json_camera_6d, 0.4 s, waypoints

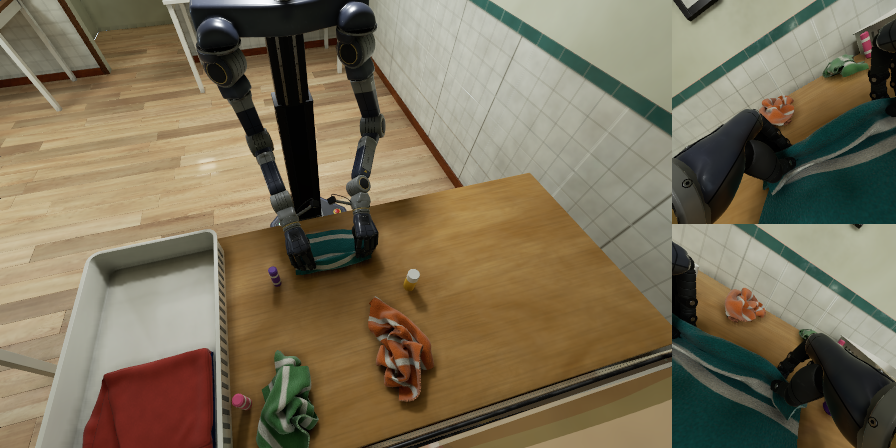R -82 139 1013, 30 84 46, 23 40 -89, 5, tips 18 31 124, 21 51 126, 9 51 127, -13 47 122, -28 49 109. L 80 103 1037, -4 92 40, -22 -40 89, 5, tips 15 -30 124, 21 -50 126, 2 -49 127, -13 -48 122, -28 -49 109. Base. Camera 1733, -1 -59 -80
{"right": {"position": [-0.082, 0.139, 1.013], "rotation": [0.927, -0.368, 0.070, 0.227, 0.403, -0.887], "gripper": 0.005, "thumb": [0.018, 0.031, 0.124], "index": [0.021, 0.051, 0.126], "middle": [0.009, 0.051, 0.127], "ring": [-0.013, 0.047, 0.122], "little": [-0.028, 0.049, 0.109]}, "left": {"position": [0.080, 0.103, 1.037], "rotation": [-0.974, 0.048, -0.219, -0.220, -0.397, 0.891], "gripper": 0.005, "thumb": [0.015, -0.030, 0.124], "index": [0.021, -0.050, 0.126], "middle": [0.002, -0.049, 0.127], "ring": [-0.013, -0.048, 0.122], "little": [-0.028, -0.049, 0.109]}, "base": [0.000, 0.000, 0.000]}

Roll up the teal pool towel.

{"right": {"position": [-0.082, 0.139, 1.016], "rotation": [0.929, -0.364, 0.063, 0.234, 0.449, -0.862], "gripper": 0.007, "thumb": [0.016, 0.031, 0.123], "index": [0.021, 0.062, 0.126], "middle": [0.005, 0.062, 0.126], "ring": [-0.013, 0.065, 0.122], "little": [-0.029, 0.065, 0.110]}, "left": {"position": [0.080, 0.102, 1.040], "rotation": [-0.972, 0.069, -0.225, -0.232, -0.451, 0.862], "gripper": 0.007, "thumb": [0.015, -0.031, 0.123], "index": [0.021, -0.061, 0.126], "middle": [0.003, -0.063, 0.126], "ring": [-0.013, -0.064, 0.122], "little": [-0.029, -0.065, 0.110]}, "base": [0.000, 0.000, 0.000]}
